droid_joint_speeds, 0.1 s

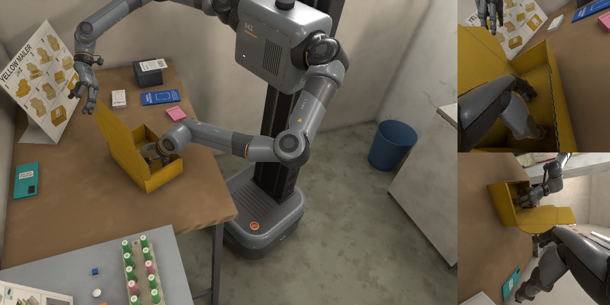R joints 51 86 -61 87 148 -41 -126, 640 -364 972, 70 8 -71, -6 100 5, 96, tips 17 -12 122, 29 106 124, 6 107 124, -13 40 67. L joints 52 32 -73 94 54 -43 9, 536 -75 818, 1 -1 -100, -43 90 -1, 61, tips 16 -6 123, 27 -84 125, 6 -84 124, -13 -40 65. Torso joints 673. Base. Camera 909 672 1743, -48 -49 -72, -75 66 5

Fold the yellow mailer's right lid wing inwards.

[0.01, -0.02, 0.01, -0.01, -0.02, 0.00, 0.02, 0.00, 0.000, 0.000, 0.000, 0.000, 0.000, 0.000, 0.000, 0.000, 0.000, 0.000, 0.000, 0.000, 0.00, 0.00, 0.00, 0.00, -0.01, -0.01, 0.01, 0.40, 0.000, 0.000, 0.000, 0.000, 0.000, 0.000, 0.000, 0.000, 0.000, 0.000, 0.000, 0.000, 0.000, 0.000, 0.000, 0.00]
